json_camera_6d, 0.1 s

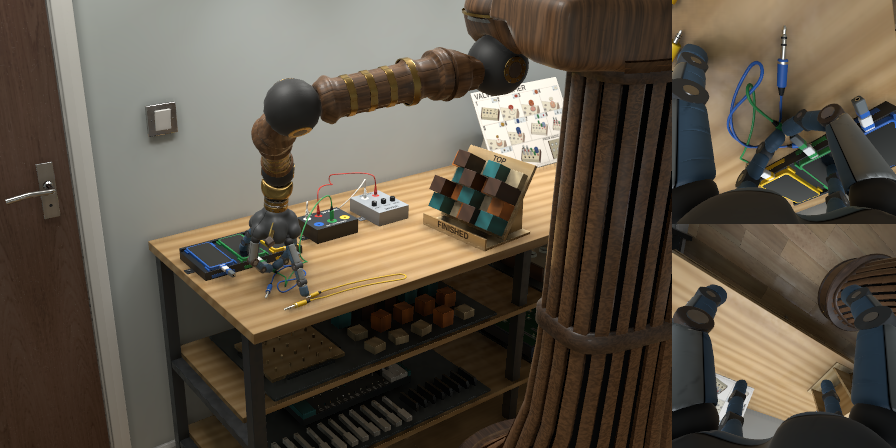R 891 -285 2313, 1 92 39, -93 15 -34, 195, tips 0 -110 179, 109 0 179, 0 109 179, -109 0 179. L -163 117 2058, -9 87 48, -74 26 -62, 2, tips 0 10 163, 130 2 170, 0 -12 164, -127 -2 172. Base. Camera 938, -1 -92 -39
{"right": {"position": [0.891, -0.285, 2.313], "rotation": [0.376, 0.361, -0.853, -0.926, 0.154, -0.343], "gripper": 0.195, "thumb": [0.000, -0.110, 0.179], "index": [0.109, 0.000, 0.179], "middle": [0.000, 0.109, 0.179], "ring": [-0.109, 0.000, 0.179]}, "left": {"position": [-0.163, 0.117, 2.058], "rotation": [0.665, 0.409, -0.625, -0.742, 0.265, -0.616], "gripper": 0.002, "thumb": [0.000, 0.010, 0.163], "index": [0.130, 0.002, 0.170], "middle": [0.000, -0.012, 0.164], "ring": [-0.127, -0.002, 0.172]}, "base": [0.000, 0.000, 0.000]}

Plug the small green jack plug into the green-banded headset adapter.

{"right": {"position": [0.890, -0.285, 2.313], "rotation": [0.376, 0.359, -0.854, -0.926, 0.155, -0.343], "gripper": 0.195, "thumb": [0.000, -0.110, 0.179], "index": [0.109, 0.000, 0.179], "middle": [0.000, 0.109, 0.179], "ring": [-0.109, 0.000, 0.179]}, "left": {"position": [-0.166, 0.121, 2.064], "rotation": [0.669, 0.411, -0.619, -0.738, 0.271, -0.618], "gripper": 0.000, "thumb": [0.000, -0.015, 0.138], "index": [0.122, 0.000, 0.175], "middle": [0.000, 0.025, 0.122], "ring": [-0.117, 0.000, 0.177]}, "base": [0.000, 0.000, 0.000]}
